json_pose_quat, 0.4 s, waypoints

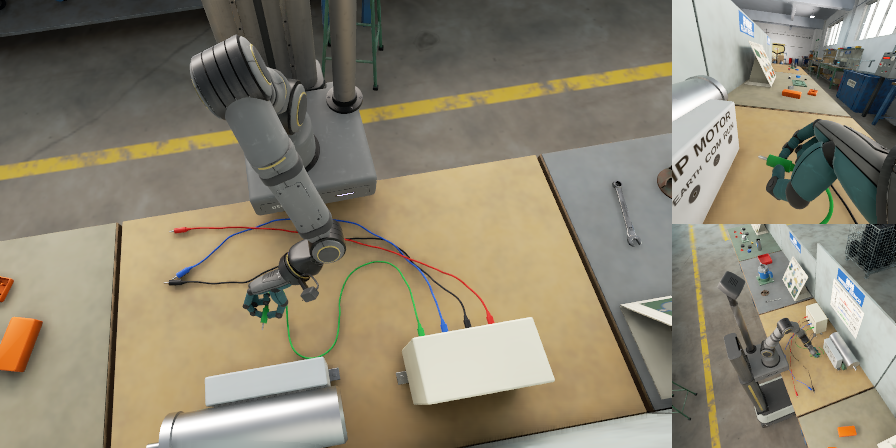R 424 -102 103, 57 -24 -78, -35 -94 3, 3, tips 15 26 90, 17 46 92, 5 38 52. Base. Camera 617 35 918, -41 5 -91, 19 98 -3
{"arm": {"position": [0.424, -0.102, 0.103], "rotation": [0.073, 0.930, -0.165, 0.321], "gripper": 0.003, "thumb": [0.015, 0.026, 0.090], "index": [0.017, 0.046, 0.092], "middle": [0.005, 0.038, 0.052]}, "base": [0.000, 0.000, 0.000]}

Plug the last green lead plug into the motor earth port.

{"arm": {"position": [0.451, -0.084, 0.085], "rotation": [0.011, 0.947, -0.028, 0.321], "gripper": 0.000, "thumb": [0.018, 0.036, 0.086], "index": [0.019, 0.034, 0.083], "middle": [0.005, 0.038, 0.053]}}
